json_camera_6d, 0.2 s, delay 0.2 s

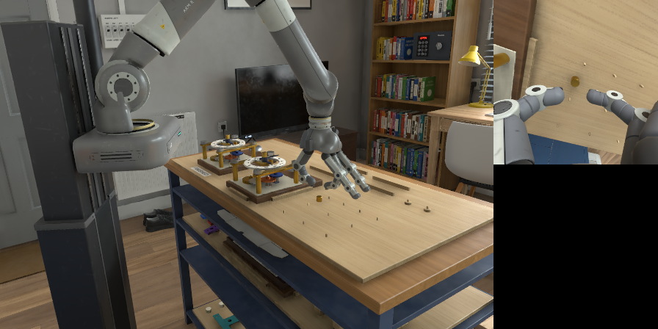R 210 63 1117, 5 95 30, 75 16 -64, 31, tips 0 -28 158, 30 125 157, 0 26 160, -30 125 157. Base. Camera 461, -5 -95 -30
{"arm": {"position": [0.210, 0.063, 1.117], "rotation": [0.654, -0.258, 0.711, 0.755, 0.159, -0.637], "gripper": 0.031, "thumb": [0.000, -0.028, 0.158], "index": [0.030, 0.125, 0.157], "middle": [0.000, 0.026, 0.160], "ring": [-0.030, 0.125, 0.157]}, "base": [0.000, 0.000, 0.000]}

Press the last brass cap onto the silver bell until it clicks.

{"arm": {"position": [0.211, 0.071, 1.120], "rotation": [0.649, -0.259, 0.716, 0.759, 0.158, -0.631], "gripper": 0.023, "thumb": [0.000, -0.023, 0.158], "index": [0.030, 0.124, 0.157], "middle": [0.000, 0.022, 0.160], "ring": [-0.030, 0.125, 0.156]}, "base": [0.000, 0.000, 0.000]}
